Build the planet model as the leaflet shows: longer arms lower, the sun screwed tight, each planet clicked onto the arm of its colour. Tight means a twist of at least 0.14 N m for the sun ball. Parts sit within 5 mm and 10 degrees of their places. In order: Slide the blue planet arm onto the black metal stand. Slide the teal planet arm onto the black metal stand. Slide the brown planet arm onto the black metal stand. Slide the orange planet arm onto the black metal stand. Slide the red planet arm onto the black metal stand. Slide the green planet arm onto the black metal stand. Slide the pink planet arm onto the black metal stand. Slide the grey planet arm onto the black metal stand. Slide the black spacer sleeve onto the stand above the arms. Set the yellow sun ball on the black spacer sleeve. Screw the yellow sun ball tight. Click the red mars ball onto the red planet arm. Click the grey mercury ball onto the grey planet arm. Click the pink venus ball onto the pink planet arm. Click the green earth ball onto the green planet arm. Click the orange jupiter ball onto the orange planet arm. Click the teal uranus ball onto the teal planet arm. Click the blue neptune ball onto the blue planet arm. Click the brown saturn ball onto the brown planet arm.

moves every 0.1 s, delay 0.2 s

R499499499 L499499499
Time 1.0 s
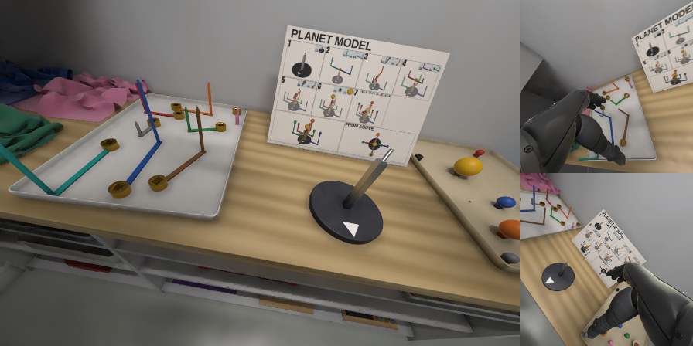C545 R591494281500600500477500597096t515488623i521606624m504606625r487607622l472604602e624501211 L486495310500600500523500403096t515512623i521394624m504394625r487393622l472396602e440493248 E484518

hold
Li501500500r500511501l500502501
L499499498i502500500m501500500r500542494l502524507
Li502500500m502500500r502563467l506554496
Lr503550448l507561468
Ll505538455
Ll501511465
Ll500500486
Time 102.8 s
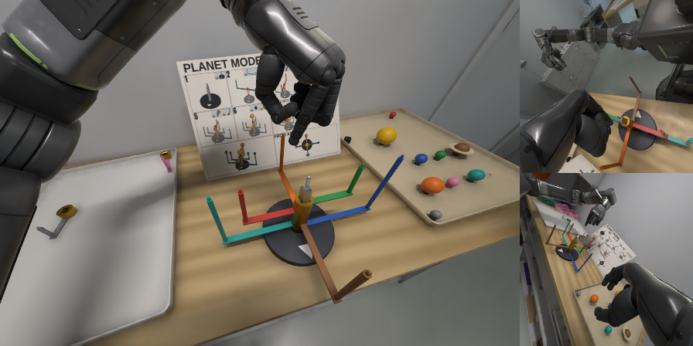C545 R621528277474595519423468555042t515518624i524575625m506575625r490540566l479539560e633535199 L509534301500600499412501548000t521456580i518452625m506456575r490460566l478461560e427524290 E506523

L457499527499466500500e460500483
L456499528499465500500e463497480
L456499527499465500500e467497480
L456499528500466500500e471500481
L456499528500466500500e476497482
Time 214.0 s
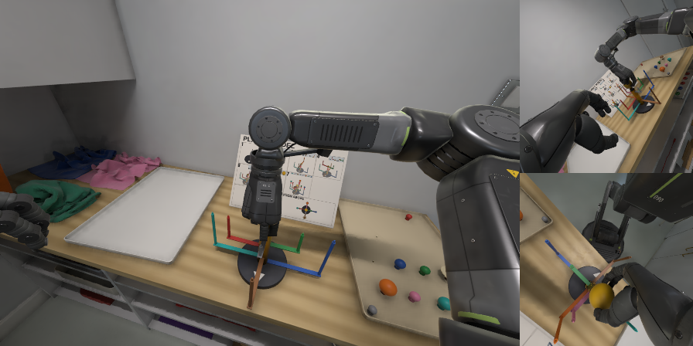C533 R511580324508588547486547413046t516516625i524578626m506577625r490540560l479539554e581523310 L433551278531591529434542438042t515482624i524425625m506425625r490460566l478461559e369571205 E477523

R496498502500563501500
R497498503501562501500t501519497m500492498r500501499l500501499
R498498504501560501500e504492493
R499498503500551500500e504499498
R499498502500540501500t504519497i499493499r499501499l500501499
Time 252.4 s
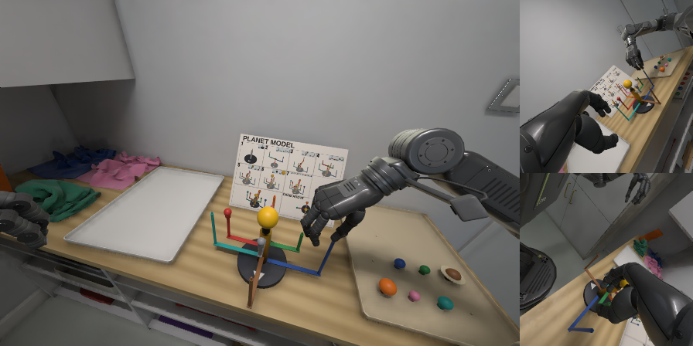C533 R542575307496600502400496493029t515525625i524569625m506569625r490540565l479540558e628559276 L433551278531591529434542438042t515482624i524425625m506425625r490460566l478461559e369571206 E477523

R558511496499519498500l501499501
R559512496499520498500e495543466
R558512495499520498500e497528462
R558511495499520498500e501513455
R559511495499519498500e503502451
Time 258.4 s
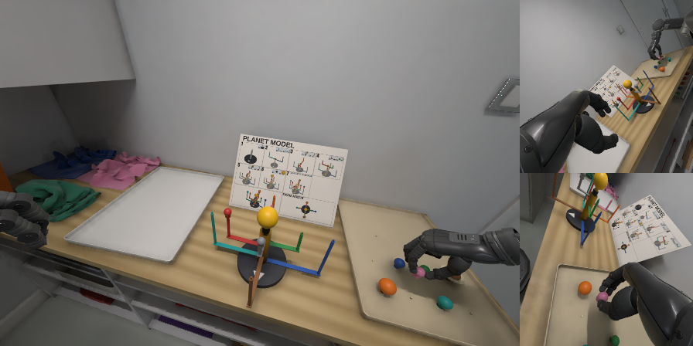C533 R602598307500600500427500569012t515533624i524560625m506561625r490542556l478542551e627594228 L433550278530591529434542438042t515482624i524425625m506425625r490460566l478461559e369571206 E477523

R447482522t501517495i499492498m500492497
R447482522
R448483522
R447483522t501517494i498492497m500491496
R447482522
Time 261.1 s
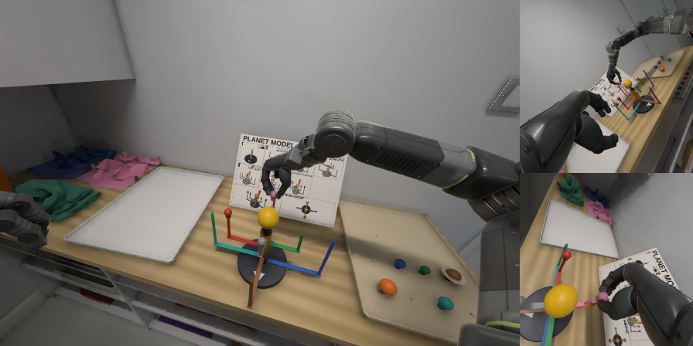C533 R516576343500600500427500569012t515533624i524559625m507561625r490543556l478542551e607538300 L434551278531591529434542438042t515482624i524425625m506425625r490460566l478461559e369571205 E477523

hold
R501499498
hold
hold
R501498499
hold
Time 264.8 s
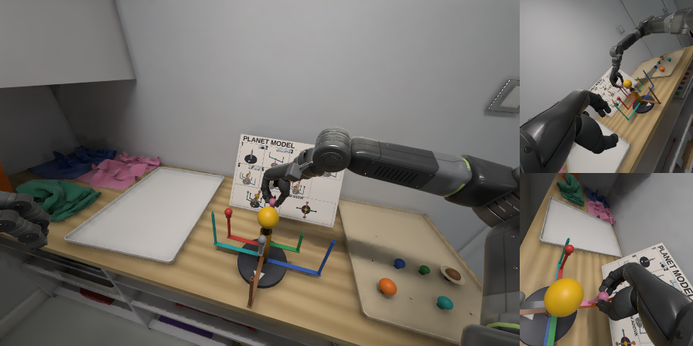C533 R516584344496600499428498569012t515533624i524559625m506561625r490543556l478542551e609540300 L434551278531591529434542438042t515482624i524425625m506425625r490460566l478461559e369571206 E477523

R501492498t500498500i500502500m500502500
R504484498t500498500i500503500m500503500
R515478496t500493500i500508500m500507500r500500503l501498502
R529479493500501500500t500494500r500499504l500499503
R543491490500502500500r500498507l501498505
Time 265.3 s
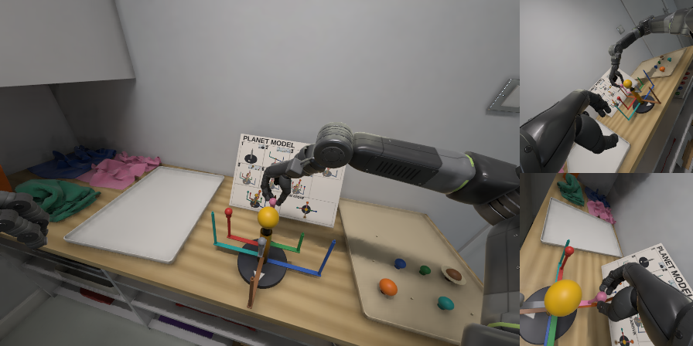C533 R517581343497600498428499569018t515530624i524562625m506563625r490543556l478542551e609539299 L434551278531591529434542438042t515482624i524425625m506425625r490460566l478461559e369571205 E477523

R552505489500503500500l500499504
R556514488500503499500i499500500r500501503
R557515488r500500502l500500502
R556514488500502499500r500500502
R556514488500502499500l500500502
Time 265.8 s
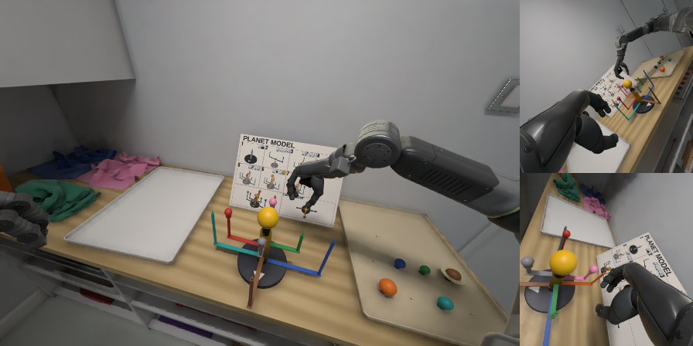C533 R537579339497600498430499572031t515524624i524570625m506570625r490541563l478540557e622549285 L434551278531591529434542438042t515482624i524425625m506425625r490460566l478461559e369571205 E477523

R556514488500502499500e517538457
R556514488500502499500r500499501l501500501
R557514488500503498500
R555514488l501499501
R556514489500502499500
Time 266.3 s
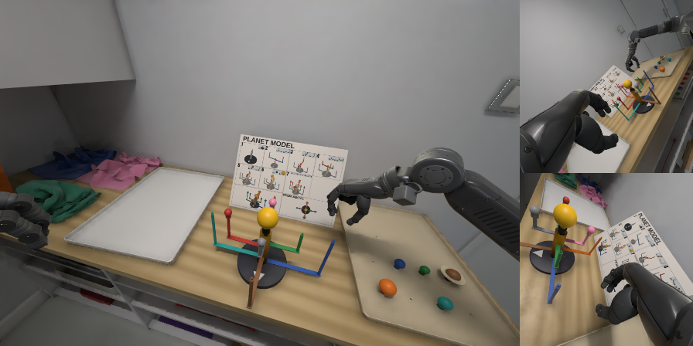C533 R565587333497600499433499574031t515524624i523569625m506570625r490541565l478540559e632570264 L433551278531591529434542438042t515482624i524425625m506425625r490460566l478461559e369571205 E477523

R556514489500503499500e499523467
R556514489500503499500e498518470
R556514488500502499500
R555514488500502499500
R555514488500503499500
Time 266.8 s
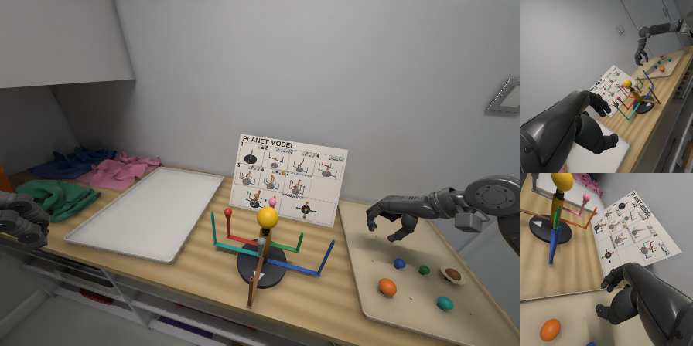C533 R594594327498600500436499577031t515524624i523569625m506570625r490540566l479539560e632583247 L433551278530591529434542438042t515482624i524425625m506425625r490460566l478461559e369571206 E477523

R556514489
R555514489500502499500
R550515490500502498500e499501490
R543517491500502498500e499501491
R527517495e499501494
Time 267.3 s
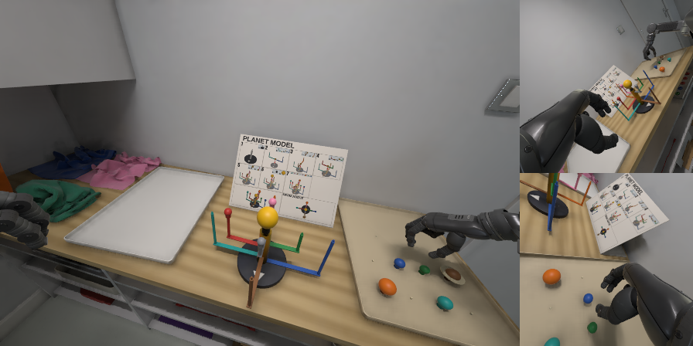C533 R622601322498600501439499579031t515524624i523569625m506570625r490540566l479539560e630590238 L433551278530591529434542438042t515482624i524425625m506425625r490460566l478461559e369571206 E477523

R510516498
R501510500
R498504500
hold
hold
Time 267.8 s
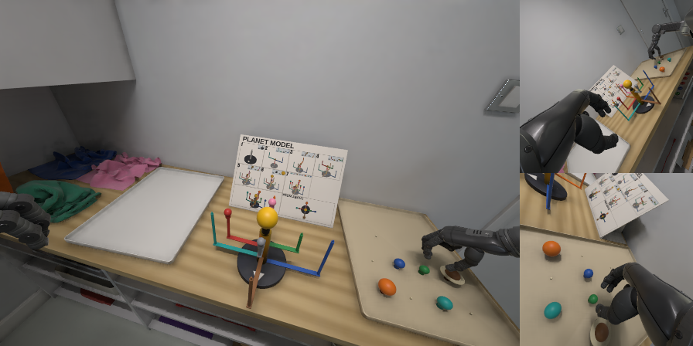C533 R634610319500600500440500580031t515524624i523569625m506570625r490540566l479539560e629591235 L433551278530591529434542438042t515482624i524425625m506425625r490460566l478461559e369571206 E477523

hold
hold
hold
R499499501
R498499501
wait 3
R499506502
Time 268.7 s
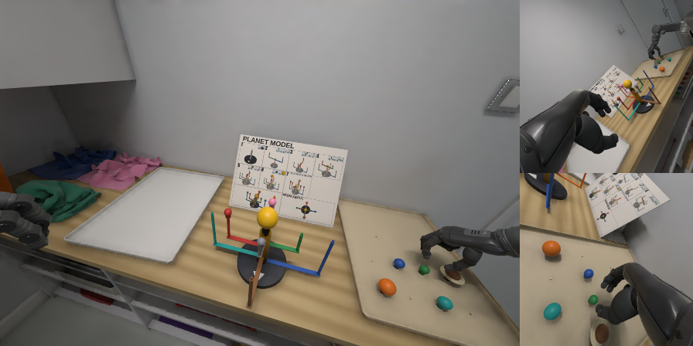C533 R634610319500600501440500580031t515524624i523569625m506570625r490540566l479539560e629591235 L433551278530591529434542438042t515482624i524425625m506425625r490460566l478461559e369571206 E477523

R499514503499501500500
R499522503
R499524502
R499522501
R499516500
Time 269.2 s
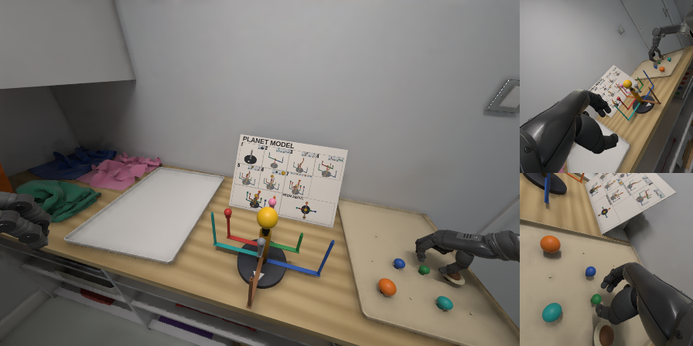C533 R633616320500600500441500581031t515524624i523569625m506570625r490540566l479539560e628593235 L433551278530591529434542438042t515482624i524425625m506425625r490460566l478461559e369571206 E477523

R499508500
hold
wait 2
Rt500505500i500495500m500496500
hold
Rt500505500i500495500m500496500
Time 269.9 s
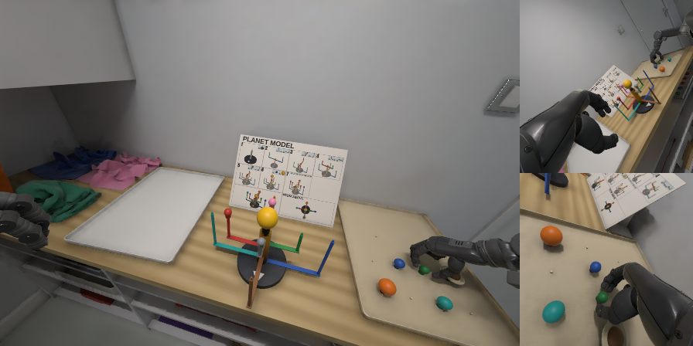C533 R633622320500600500441500581030t515524624i523569625m506570625r490540566l479539560e627595233 L433551278530591529434542438042t515482624i524425625m506425625r490460566l478461559e369571206 E477523

Rt500505500i500495500m500496500
Rt500504500i500495500m500496500
Rt500504500i500495500m500496500
R499499500t500500499i500499500m500496500
Rt500503499i500498499m500499500
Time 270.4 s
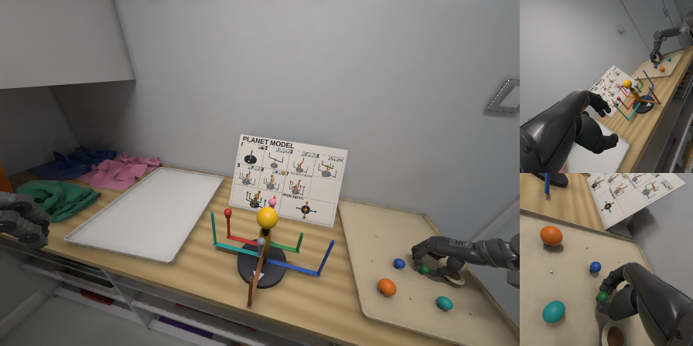C533 R633622320500600500441500581016t515531625i524561626m506563625r490540566l479539560e627595233 L433551278530591529434542438042t515482624i524425625m506425625r490460566l478461559e369571206 E477523

Rt501511497i499495498m500497498r500500498l500501498
Rt502517495i499493497m500495497r500500497l500500497
Rt501513496i499494498m500496498r500500497l501500497
Rr500500497l501500497
Rt501511497m500495498r500500497
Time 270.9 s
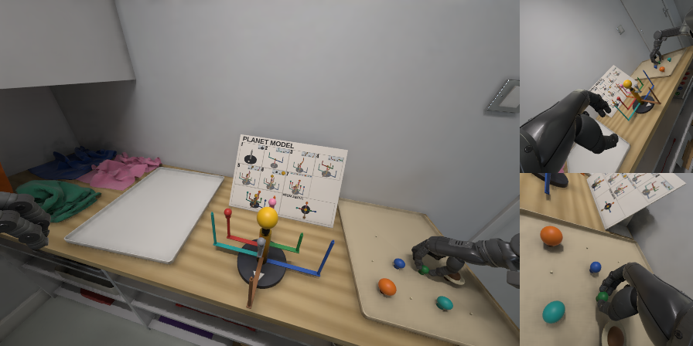C533 R633622320500600500441500581013t515533624i524560625m506562625r490540564l479539558e627595233 L433551278530591529434542438042t515482624i524425625m506425625r490460566l478461559e369571206 E477523

Rr500500497l500500498
Rr500500497l500500498
R499498500
R499493500r500501497l500501498
R499487500
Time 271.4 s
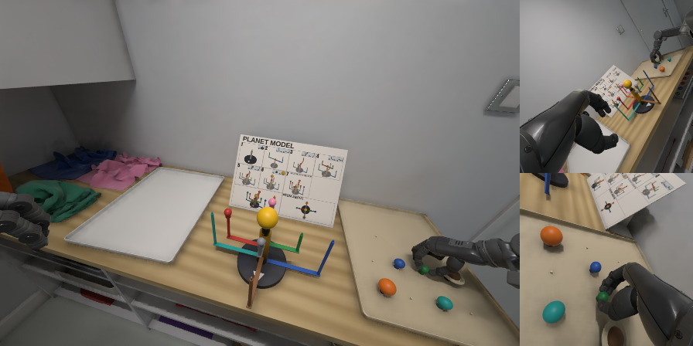C533 R633622320500600500441500581013t515533624i524560625m506562625r490540559l479539554e627595233 L433551278530591529434542438042t515482624i524425625m506425625r490460566l478461559e369571206 E477523

R499476500
R497466500500499500500r499501499l500501499
R491456501500498500500
R482452500500497500500e508482510
R468455500500495500500r500502499l500501499e506486510
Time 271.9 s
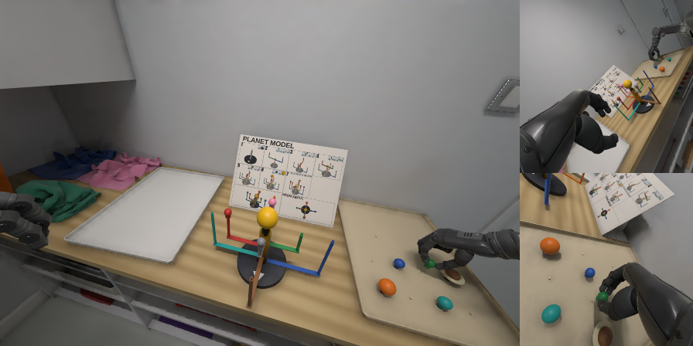C533 R633612320500600500441500580013t515533624i524560625m506562625r490541557l478541552e628593235 L433551278530591529434542438042t515482624i524425625m506425625r490460566l478461559e369571206 E477523

R456465500499494500500t502512497i499493498m500494498e504491510
R449474500499493500500t502514496e503493511
R445479500500492500500t502515495i498492497m500493497
R444482499500491501500t502516495i498491497
R444482499500492501500m499492497
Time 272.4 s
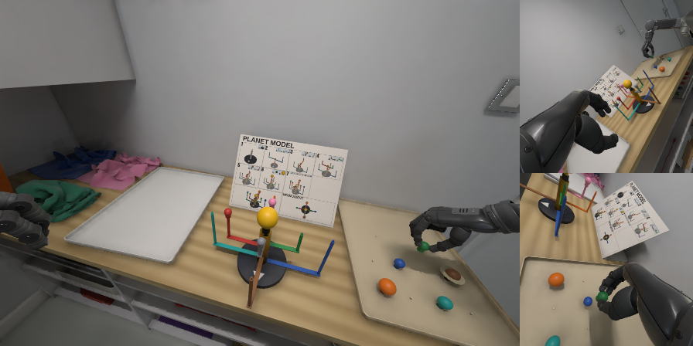C533 R614594320501600500433501574013t515533624i524560625m506562625r490543556l478542551e631587240 L433551278530591529434542438042t515482624i524425625m506425625r490460566l478461559e369571206 E477523

R445482500500492501500
R445482500500492501500
R444483500500491500500e503480525
R444482499500492500500e502476527
R445482499500492501500e500474530
